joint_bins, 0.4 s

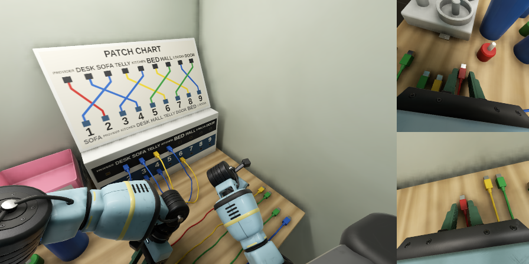R joints 35 1 -2 92 -39 -95 65, 511 -374 24, 22 -64 -74, -95 -31 -1, 25. L joints 100 -8 -125 76 -78 97 10, 365 67 26, -22 64 -74, 95 32 -1, 25. Torso joints 481. Base. Head -22 34. Camera 142 -33 602, 77 -31 -56, -37 -93 0

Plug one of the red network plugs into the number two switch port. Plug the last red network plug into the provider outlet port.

127 128 128 127 128 130 129 58 125 127 127 125 127 127 127 58 128 128 128 128 128 128
